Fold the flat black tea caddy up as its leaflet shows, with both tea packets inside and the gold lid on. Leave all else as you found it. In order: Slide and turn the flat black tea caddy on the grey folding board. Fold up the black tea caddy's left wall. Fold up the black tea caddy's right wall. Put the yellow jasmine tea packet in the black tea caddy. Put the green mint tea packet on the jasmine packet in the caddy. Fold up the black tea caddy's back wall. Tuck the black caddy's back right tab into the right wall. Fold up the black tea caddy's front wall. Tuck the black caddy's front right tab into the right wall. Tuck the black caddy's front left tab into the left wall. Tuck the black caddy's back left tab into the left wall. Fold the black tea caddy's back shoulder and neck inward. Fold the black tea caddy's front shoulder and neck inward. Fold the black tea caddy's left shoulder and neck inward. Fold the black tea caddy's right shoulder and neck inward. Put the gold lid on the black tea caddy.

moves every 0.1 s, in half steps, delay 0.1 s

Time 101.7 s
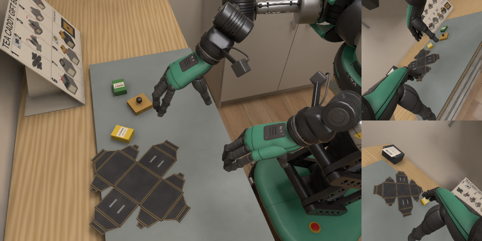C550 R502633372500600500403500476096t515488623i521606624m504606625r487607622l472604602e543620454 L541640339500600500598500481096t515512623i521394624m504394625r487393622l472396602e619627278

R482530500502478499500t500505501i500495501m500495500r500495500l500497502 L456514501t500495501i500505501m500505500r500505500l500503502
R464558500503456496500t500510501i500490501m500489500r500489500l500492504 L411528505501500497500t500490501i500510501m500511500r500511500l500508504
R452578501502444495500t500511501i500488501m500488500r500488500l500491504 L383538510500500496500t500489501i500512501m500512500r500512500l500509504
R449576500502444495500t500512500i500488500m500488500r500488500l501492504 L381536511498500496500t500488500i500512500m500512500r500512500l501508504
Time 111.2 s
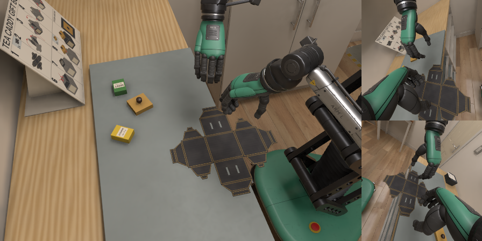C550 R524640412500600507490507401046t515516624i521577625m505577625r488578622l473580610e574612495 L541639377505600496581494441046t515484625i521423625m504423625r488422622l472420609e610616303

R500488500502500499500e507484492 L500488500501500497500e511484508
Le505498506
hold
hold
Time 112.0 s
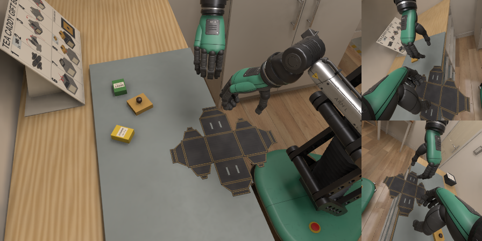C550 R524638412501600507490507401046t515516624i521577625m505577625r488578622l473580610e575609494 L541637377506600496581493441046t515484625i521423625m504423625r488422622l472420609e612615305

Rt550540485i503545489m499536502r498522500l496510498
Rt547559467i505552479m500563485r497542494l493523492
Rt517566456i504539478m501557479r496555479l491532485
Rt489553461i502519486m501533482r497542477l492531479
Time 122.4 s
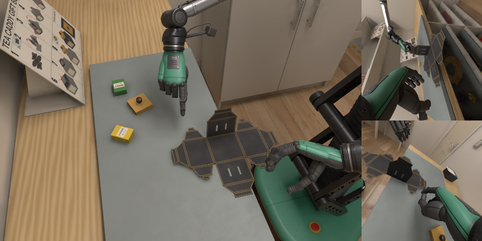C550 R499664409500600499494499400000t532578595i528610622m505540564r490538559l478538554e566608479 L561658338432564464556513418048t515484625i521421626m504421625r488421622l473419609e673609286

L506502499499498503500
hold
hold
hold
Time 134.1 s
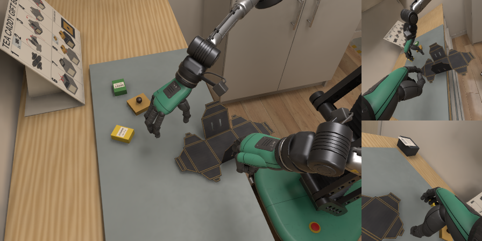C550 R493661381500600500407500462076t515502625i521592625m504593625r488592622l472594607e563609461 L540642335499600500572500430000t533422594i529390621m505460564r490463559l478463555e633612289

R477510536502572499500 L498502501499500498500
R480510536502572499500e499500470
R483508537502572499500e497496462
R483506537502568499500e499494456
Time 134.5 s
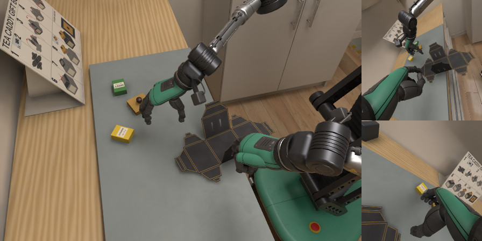C550 R488663388500600500401500512076t515502625i521592625m504593625r488592622l472594607e563609455 L540643335500600500572500430000t533422594i529390621m505460564r490463559l478463555e633612289

R489504523502546499500e501496466
R497504508502520499500
hold
hold
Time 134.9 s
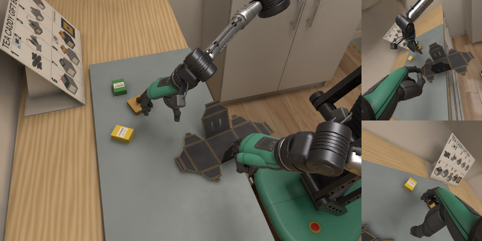C550 R486663391501600501405500532076t515502625i521592625m504593625r488592622l472594607e563609451 L540642335500600500572500430000t533422594i529390621m505460564r490463559l478463555e633612289

R501498502
hold
L502498499
L504498500
hold
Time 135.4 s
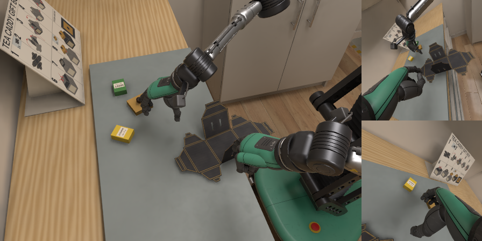C550 R486663391501600501405500532076t515502625i521592625m504593625r488592622l472594607e563609451 L540642335500600500572500430000t533422594i529390621m505460564r490463559l478463555e633612289

hold
R500500500
hold
B502500500
B507500500
B515500500
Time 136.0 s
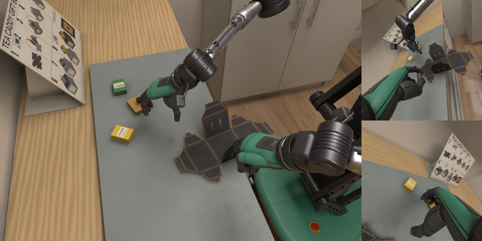C550 R486663391501600501405500532076t515502625i521592625m504593625r488592622l472594607e562609450 L540642335500600500572500430000t533422594i529390621m505460564r490463559l478463555e632612289

B523500500
B529500500
B534500500
B537500500
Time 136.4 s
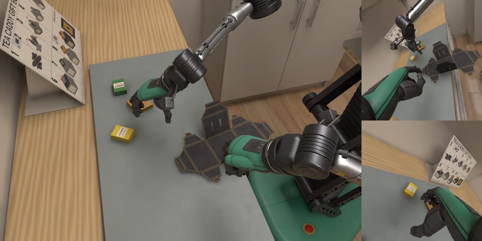C550 R477663389501600501405500532076t515502625i521592625m504593625r488592622l472594607e551609448 L531642332500600500572500430000t533422594i529390621m505460564r490463559l478463555e621612286

B537500500
B534500500
B529500500
B523500500
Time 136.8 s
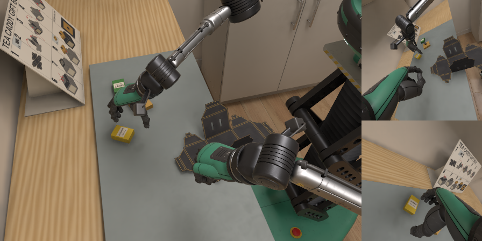C550 R462664385501600501405501532076t515502625i521592625m504593625r488592622l472594607e537609444 L516642329500600500572500430000t533422594i529390621m505460564r490463559l478463555e608612283

B516500500
hold
hold
hold
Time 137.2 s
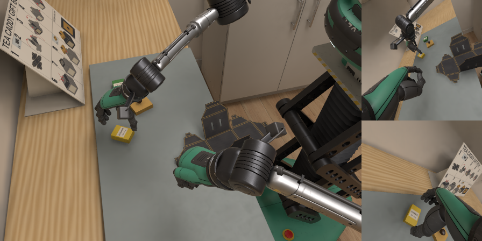C550 R457664384501600501405501532076t515502625i521592625m504593625r488592622l472594607e534609443 L511643327501600500572499430000t533422594i529390621m505460564r490463559l478463555e604612282

hold
hold
hold
Lt500502503i500499499m500500501
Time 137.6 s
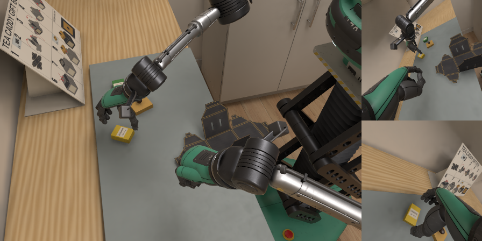C550 R457663384501600501405500532076t515502625i521592625m504593625r488592622l472594607e534609443 L512642328500600500572500430000t533422594i529390621m505460564r490463559l478463555e604612282

Lt500521521i498494496m500498514r500500505l501500501
Lt497560533i495486492m499479541r499494531l501502514
Lt487594518i493484489m499440549r497459554l498483544
Lt484589496i494486489m499420531r495416542l493439545
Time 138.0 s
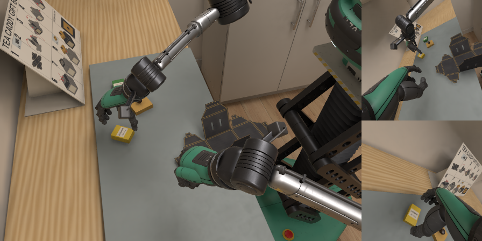C550 R457663384501600501405500532076t515502625i521592625m504593625r488592622l472594607e534609443 L512642328500600500572500430026t532457622i526381616m505452593r489463578l479465564e604612282

Lt486558483m499434506r499415515l490415516
Lt493528484l494429486
Lm500484493
Lt503505496m500492496r500493496l500490490
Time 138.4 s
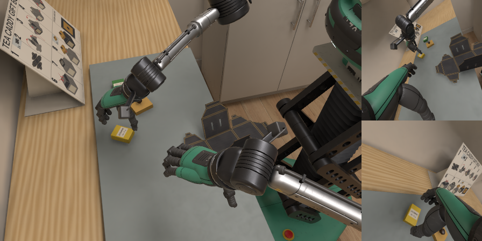C550 R457663384501600501405500532076t515502625i521592625m504593625r488592622l472594607e534609443 L512642327500600500572500430096t516533609i521370607m504376611r488374608l469381590e604612282

Lr500496497l500496496
hold
Lt496500499
R499508498 Lt496500499
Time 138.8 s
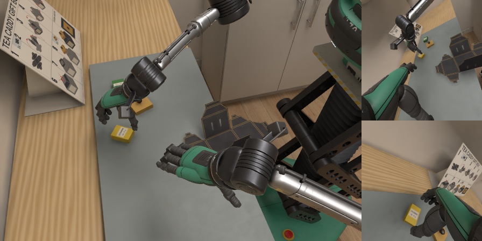C550 R457663384501600501405500532076t515502625i521592625m504593625r488592622l472594607e534609443 L512642328500600500572500430096t519537607i521370606m504370608r488369604l469376585e604612282

R499526498498500501500
R501540497
R501540497
R501536497
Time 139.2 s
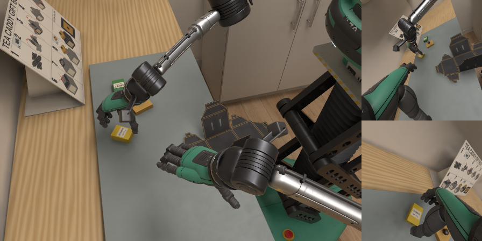C550 R457669384501600500405501532076t515502625i521592625m504593625r488592622l472594607e535611442 L512642328500600500572500430096t515536607i521370606m504370608r488369604l469376585e604612282

R500532500
R500526500
R500512500
hold
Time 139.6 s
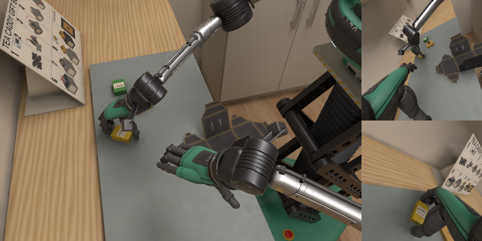C550 R457675383500600500405500532076t515502625i521592625m504593625r488592622l472594607e536612440 L512642328500600500572500430096t515536606i521370606m504370608r488369604l469376585e604612282

hold
Rt500504500i500495500m500495500r500495500l500495502
Rt500510500i500489500m500489500r500490500l500489502
R500500500t500511500i500488500m500488500r500489500l500488501
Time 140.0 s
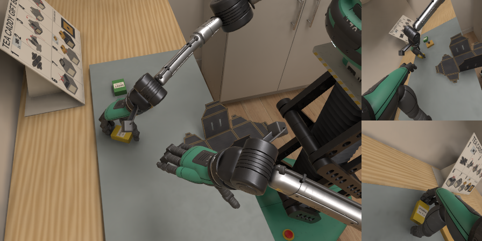C550 R457675383500600500405500532067t515506625i521587626m504588625r488588622l472589609e536612440 L512642328500600500572500430096t515536606i521370606m504370608r488369604l469376585e604612282

Rt500510500i500490500m500490500r500490500l500496500
Rt500503500i500495500r500495500l500497499
Rt500499500i500499500m500500499r500495500l500496500
Rt500505500i500499500m500500499l500495500
